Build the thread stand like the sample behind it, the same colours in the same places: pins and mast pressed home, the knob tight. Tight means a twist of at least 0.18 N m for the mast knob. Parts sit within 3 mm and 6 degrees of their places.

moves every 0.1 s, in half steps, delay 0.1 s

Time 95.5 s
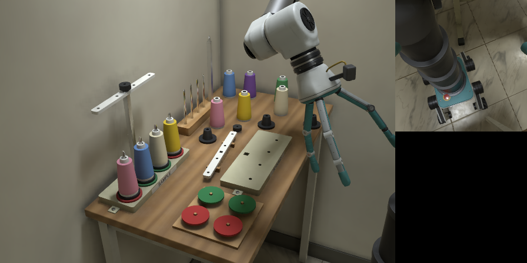C529 R568616424540578453409540489175t500404700i583548700m417548700e568542540

R461432451483604421500e560502542
R439436463481606420500e567498546
R414442478480608419500e572500545
R388452497480610422500e577500544
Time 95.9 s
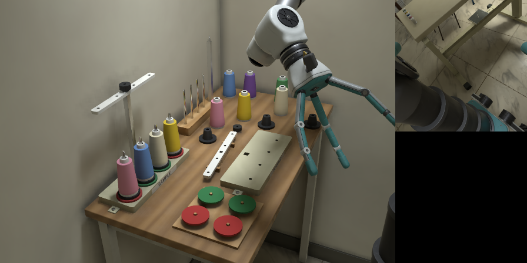C529 R560604415534555424441575528175t500404700i583548700m417548700e577541546

R368462516480612422500e578498542
R353468532480612427500e574490538
R345472544480612430500e569488534
R344474554482610437500e565486530
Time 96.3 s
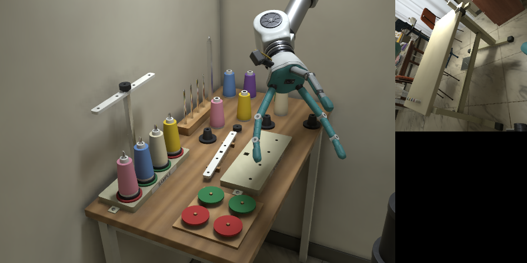C529 R536597418501538408499592538175t500404700i583548700m417548700e587540552

R352484565486606441500e555486523
R371502580493600439500e552486521
R397526593498596435500e552486521
R422546608502596428500
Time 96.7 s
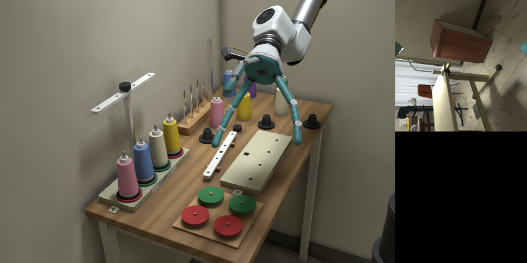C529 R514596428467538414542588523175t500404700i583548700m417548700e593538554

R443560627500600418500e550484516
R452558652495610408500e557490518
R456540672485622404500e560488518
R464518680477628407500e557488515
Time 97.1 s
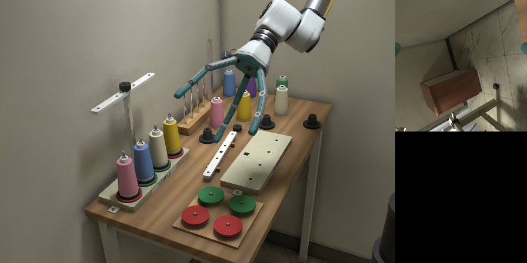C529 R501606451446557438579559486175t500404700i583548700m417548700e600535557

R477498678471630416500e551488512
R492484667467630426500e553492511
R512476655466628433500e548492509
R530472645467624439500e547492508
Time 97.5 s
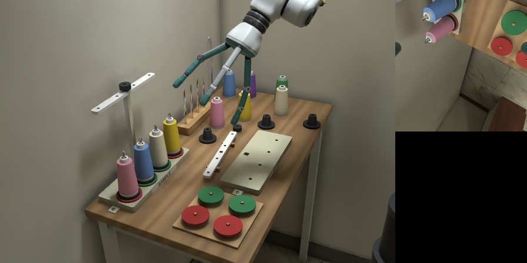C529 R497607482444576467565516425175t500404700i583548700m417548700e609534559

R547470631468620443500e547492508
R561466617471614449500e546492507
R573464603474610451500e544492505
R581462589476604456500e547490505
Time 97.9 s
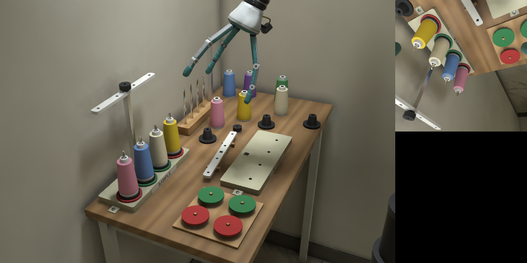C529 R505604504454588486506488401175t500404700i583548700m417548700e616533560

R586462577479598458500e545492504
R589462566482590461500e544494503
R590460556484584464500e538498500
R588460546489578465500e535494500
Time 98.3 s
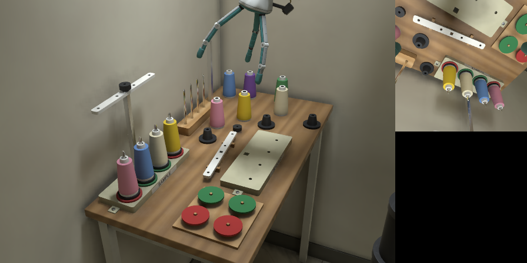C529 R522598519472596496446481418175t500404700i583548700m417548700e624531561

R585460541492570468500e533496500
R581462534493564472500e531494499
R573462527496556475500e533494500
R567464522496550477500e530500500
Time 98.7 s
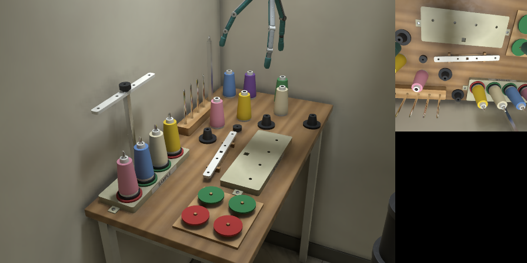C529 R534593525485599499420487441175t500404700i583548700m417548700e628531561

R559468516498542479500
R553474514499536483500
R543478510499528486500
R536480506501522490500
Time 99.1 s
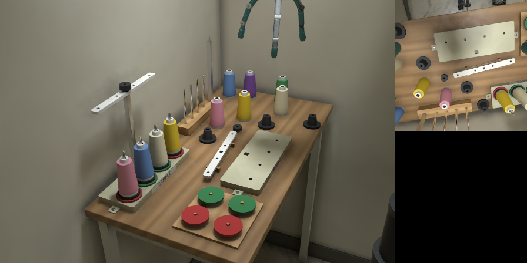C529 R545588529496600500407496463175t500404700i583548700m417548700e632530561

R524484503500516492500
R516490501
hold
hold
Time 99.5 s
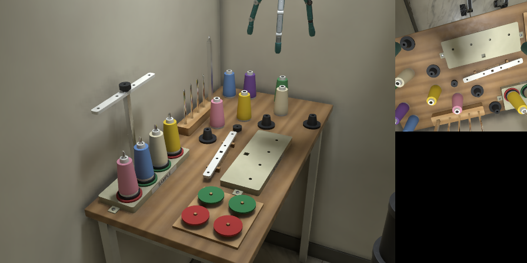C529 R549587529500600500405500470175t500404700i583548700m417548700e633529561

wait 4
R500496494
R500496492
hold
hold
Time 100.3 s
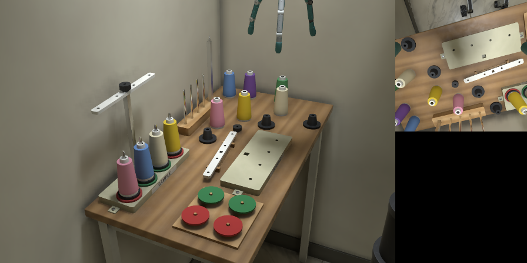C529 R549587529500600500405500470175t500404700i583548700m417548700e633529561

hold
hold
R485508505501504501500t500505500i495497500m505497500
R467518513501508501500t500511500i490495500m510495500
R451530520501512501500t500512500i490494500m510494500
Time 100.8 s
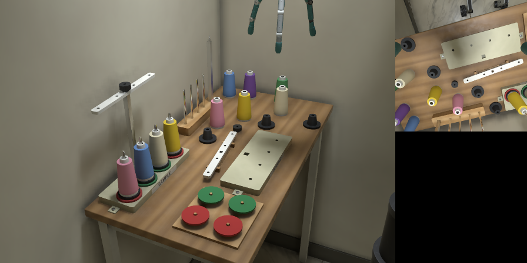C529 R548587529500600500405500470175t500405700i582547700m418547700e633529561

R442534525501514501500t500511500i491495500m509495500
R440536526501516501500t500511500i490494500m509494500
R440536526501516501500t500511500i491494500m509494500
R439536528500518503500t500511500i491494500m509495500
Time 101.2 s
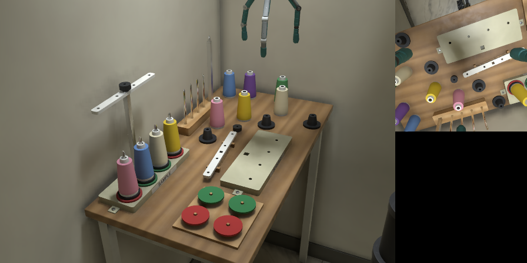C529 R539593534499600500402499478140t500424700i566538700m434538700e625532561

R439538528500516503500t500511500i490495500m510495500
R439538528502516504500t500511500i490495500m510495500
R439538528503516503500t500511500i490495500m510494500
R440536526503516503500t500511500i490494500m510494500
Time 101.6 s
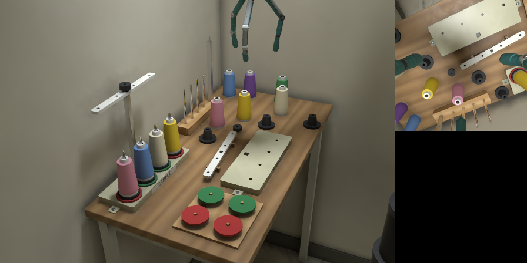C529 R530598538499600500401499486115t500437700i555532700m444532700e619534560

R439536528503516503500t500511500i490494500m510494500
R440536526502516504500t500511500i490494500m510494500
R440538526500516503500t500512500i490494500m510494500
R440536529500516503500t500512500i490494500m510494500
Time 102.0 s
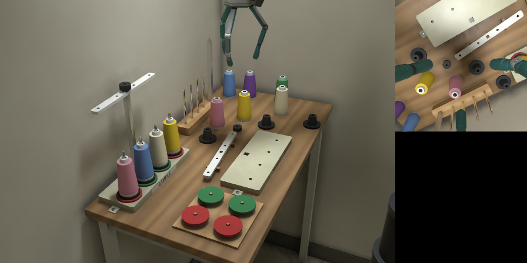C529 R519605543498600501400498496082t500453700i541524700m459524700e610538559

R439538528500516503500t500512500i490494500m511494500
R439538528503516503500t500512500i489494500m511494500
R439536528503516503500t500513500i489494500m511494500
R440536526503516503500t500511500i489494500m511494500
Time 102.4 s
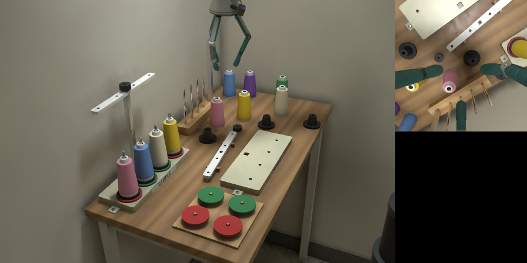C529 R509612548497600501400497505050t500470700i528516700m472516700e602541557

R440536526502516504500t500506500i495497500m505497500
R440538526502516504500t500501500e448514482
R439536528502516504500t500509498i490494497m510494497
R439536528503516503500t500501500i498499500m502499500
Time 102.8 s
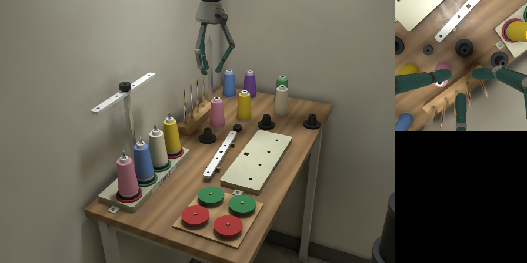C529 R499618553496600502401495514034t500478700i520512700m480512700e593544554

R439536528501518501500t500499500
R439536528501518501500i504502501
R440536526500516503500
R444534525502514504500
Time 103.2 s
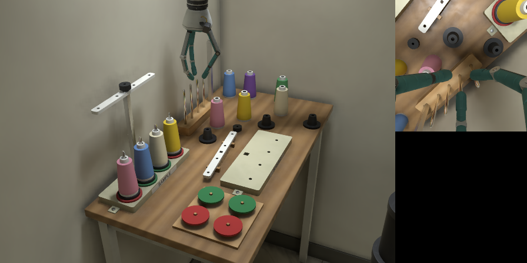C529 R489624558495600502403495523030t500479699i518511699m482511700e584547549

R450530522502514504500
R467520515
R480510506
hold
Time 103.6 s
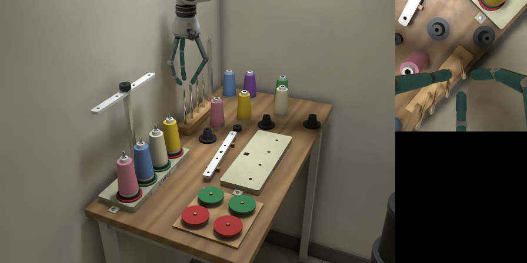C529 R482629562494600503405494529030t500479699i519511699m482511700e578549546

hold
hold
hold
R501524499
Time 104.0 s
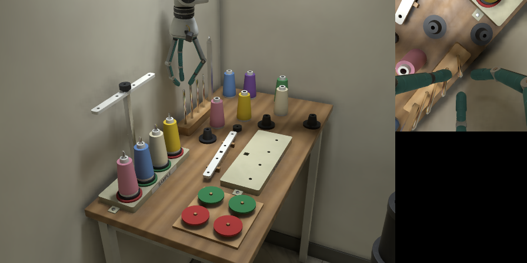C529 R481629562494600503405493530030t500479699i519511699m482511700e577549545

R500554500
R500594500e485540481
R499616499
R500616497
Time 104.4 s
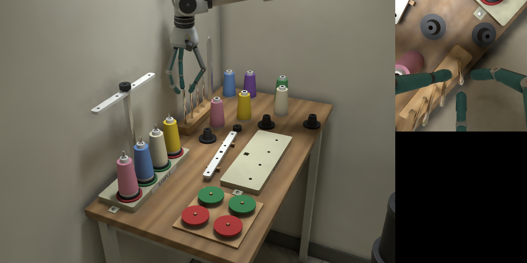C529 R481641563494600503405493530030t500479699i519511699m482511700e575554543

R501598496t500503500i498499500m503498500
R503562497t500508500i493496500m508495500
R503532497t500501500i499499500m502499499
Rt500505498i493496498m507496497
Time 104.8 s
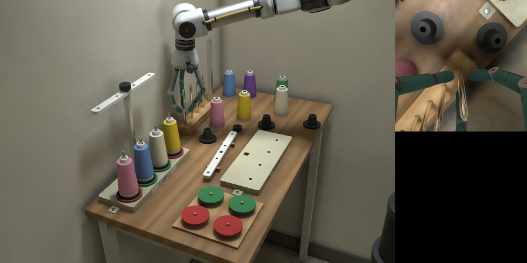C529 R481654562494600503405494530019t500484699i515509699m487508700e573560540

R501502496t500502500i498499500m502499500
Rt500503501i497498501
Rt500502501i498499501m501499501
Rt500505500i496498500m504498500
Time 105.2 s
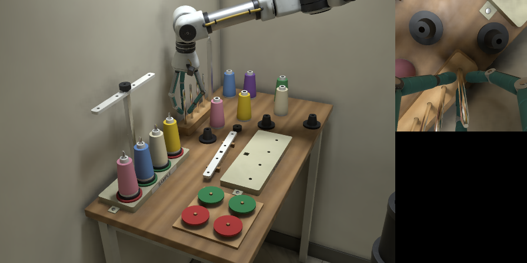C529 R481655562494600503405493530013t500486700i511507700m489506699e573561540

Rt500505500i495497500m504498500
Rt500505500m504498500
Rt500501500i496497500m504498500
Rt500504499i495497498m505497498
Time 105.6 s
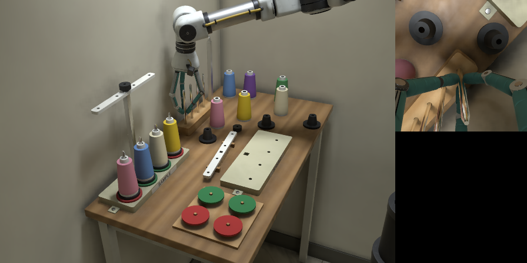C529 R481655562494600503405493530005t500491700i508505700m492505700e573561540

Rt500508496i490494495m509494495
Rt500509496m510494495
hold
Rt500507498
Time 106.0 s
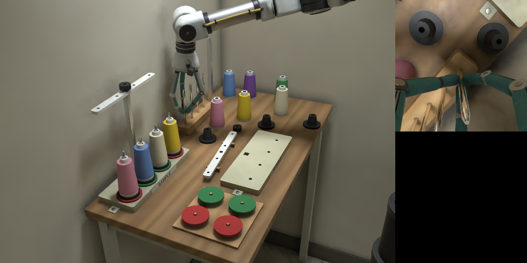C529 R481655562494600503405493530003t500492699i507504699m493504699e573561540

Ri490494496m509494496
hold
hold
hold
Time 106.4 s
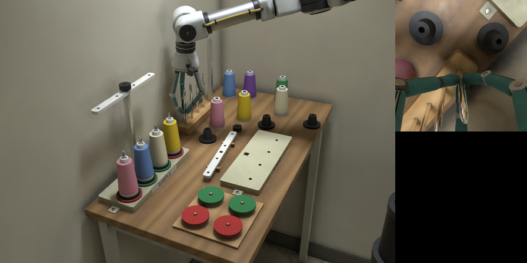C529 R481655562494600503405493530003t500491699i507504699m493504699e573561540

hold
R503494497
hold
hold
R501496499
R501496499
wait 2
R501472496t500511496i486492494m513491494
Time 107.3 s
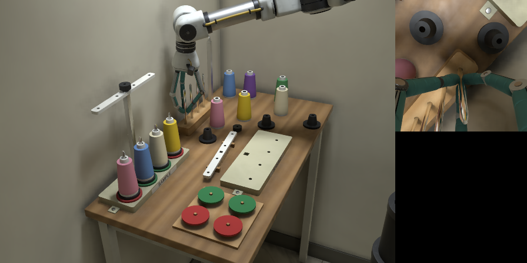C529 R481655563494600503405493530003t500491699i507504699m493504699e574560540

R504446496t500513495i484491492m515490493
R512410492i484490492
R528392488m516491493e540452540
R561406475i485490493e570458554
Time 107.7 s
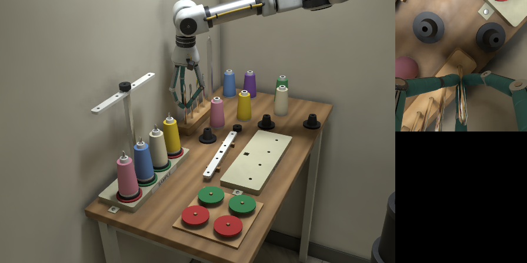C529 R482646562494600503405493530003t500492699i506504699m493504699e577556544

R593438464501500499500e600468560
R620478453
R631500450
R632514448
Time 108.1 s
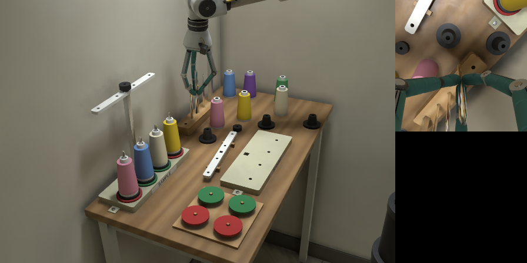C529 R493637558494600504405493530003t500492699i506504699m493504699e589552551

R634520447
R634522447e618504525
R634522447e618498520
R634524447e618498514
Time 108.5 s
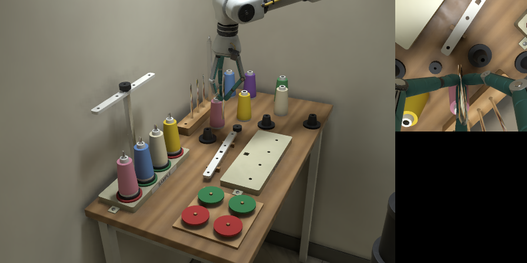C529 R514640551494600505405493530003t500492699i506504699m493504699e609553557

R634524447e615496508
R632524445e616494504
R628520447500500500500e610492499
R611516453e596488496
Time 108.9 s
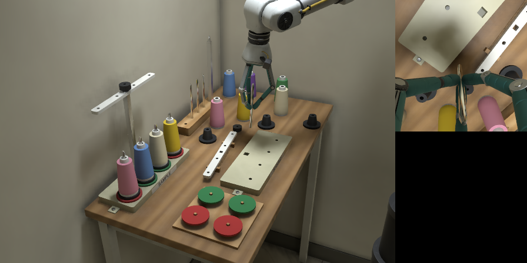C529 R535644543494600504405493530002t500492699i506504699m493504699e627553559

R589512463e576490494
R556508475
hold
hold
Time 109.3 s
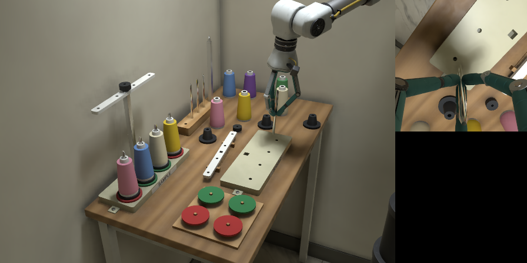C529 R551647537493600505405492530002t500492699i506504699m494504699e640551558

R503498497
Rm515490493
hold
hold
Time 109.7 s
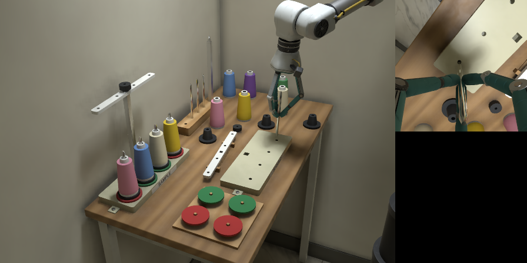C529 R552647536494600504405493530003t500492699i506504699m493504699e641551558

hold
hold
R499498499
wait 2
R500498497
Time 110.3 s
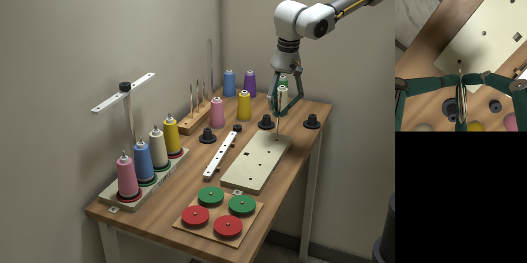C529 R552647537494600504405493530003t500492699i506504699m493504699e641551558

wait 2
R501498496499500499500
R500500494497500494500
R498504493
R497508494
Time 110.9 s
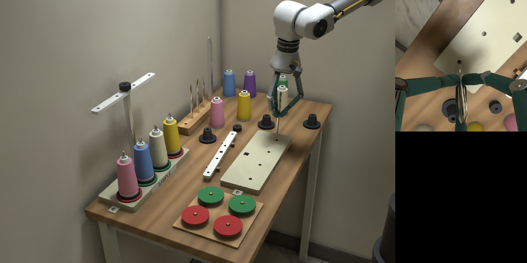C529 R552648536495600504405494530003t500492699i506504699m493504699e641552558

R500512494499500499500
R503514497
R503514497
R501512499
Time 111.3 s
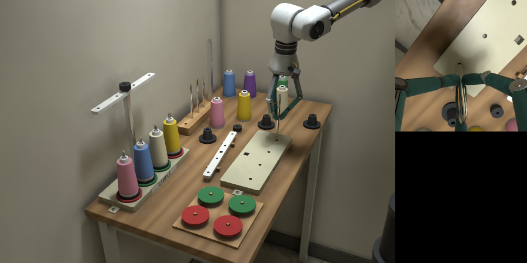C529 R552650536496600502405496530003t500492699i506504699m493504699e639552558

R500512497
R500508497
hold
hold
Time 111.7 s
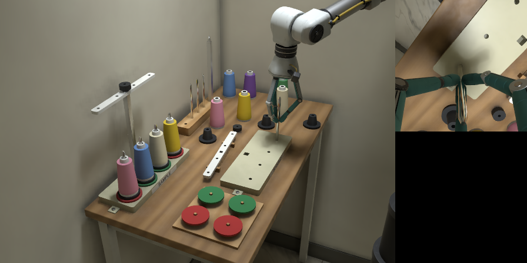C529 R552652536496600502405496530002t500492699i506504699m493504699e639553558

hold
R500504497
R498510496
R498514496i486489493m516490493
R501516496
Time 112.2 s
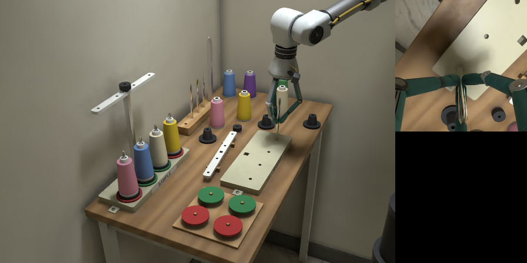C529 R552653536496600502405495530002t500492699i506504699m493504699e639554558

R503516497
R503516497
R503514497
hold
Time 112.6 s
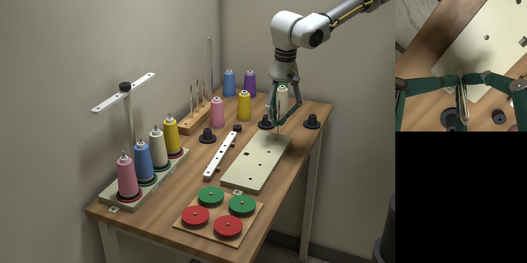C529 R552655536496600502405495530002t500492699i507504699m494504699e638555558

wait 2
R503504497t500509497i489492495m512492495
R501502499t500503499i496497498m504497498
R500500497t500499500i501500500m499500500
R500494497t500499500i501501500m499501500
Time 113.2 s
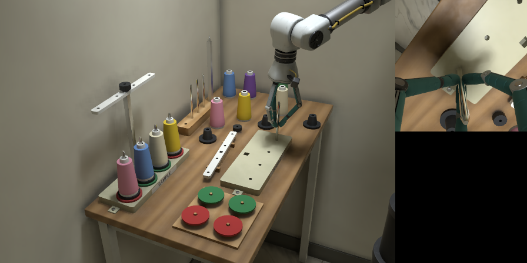C529 R552655536496600502405495530005t500491699i508504699m493504699e638555558

R500474497t500498500i501501500m499501500
R501446499t500498500i502501500m498501500
R501408499t500494500i505503500m495503500
R503378497t500490500i509505500m491505500
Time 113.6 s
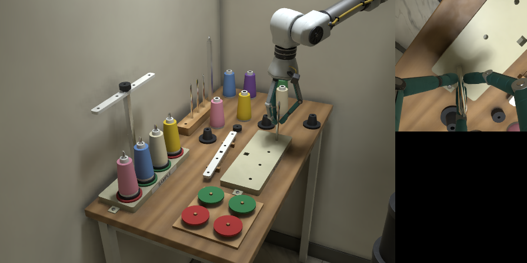C529 R552649536496600502405495530011t500487699i510506699m490506699e639553558

R499358499
R492352503m495503500e510444507
R465364517i502501501
R438384532
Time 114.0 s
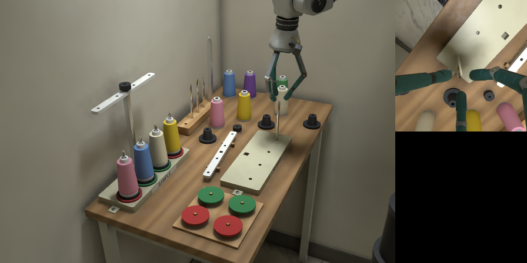C529 R550627537496600503405495530029t500479699i518510699m482511699e641545559

R406426549500500500500
R385466560t500500501
R375498567501500501500
R371516569e392512496
